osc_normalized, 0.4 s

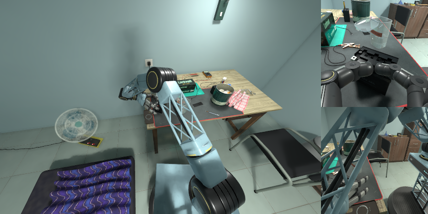R 666 253 842, 0 -96 -28, -100 -1 2, 1, tips 0 -14 158, 30 110 168, 0 10 161, -30 110 168. Base. Head 2 48. Camera 19 206 1496, 67 2 -74, 3 -100 0

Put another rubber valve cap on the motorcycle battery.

[0.000, 0.000, 0.000, 0.000, 0.000, 0.000, 0.94, 0.000, -0.020, 0.007, 0.000, 0.000, 0.000, 0.000, 0.025, 0.006, 0.000, 0.000, 0.000, 0.000, 0.000, 0.000, 0.000, 0.000]
